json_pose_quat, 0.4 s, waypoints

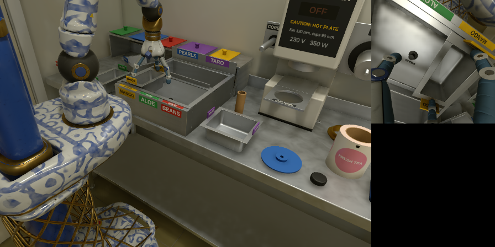R 384 -5 996, -1 0 -100, 0 100 0, 142, tips 0 -76 146, 75 41 144, -76 40 145. Base. Camera -368 -646 1425, 70 44 -56, 56 -83 5
{"arm": {"position": [0.384, -0.005, 0.996], "rotation": [0.006, -0.002, -1.000, 0.000], "gripper": 0.142, "thumb": [0.000, -0.076, 0.146], "index": [0.075, 0.041, 0.144], "middle": [-0.076, 0.040, 0.145]}, "base": [0.000, 0.000, 0.000]}

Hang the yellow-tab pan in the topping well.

{"arm": {"position": [0.384, -0.005, 0.990], "rotation": [0.006, -0.002, -1.000, -0.001], "thumb": [0.000, -0.076, 0.147], "index": [0.103, 0.046, 0.126], "middle": [-0.105, 0.046, 0.125]}}
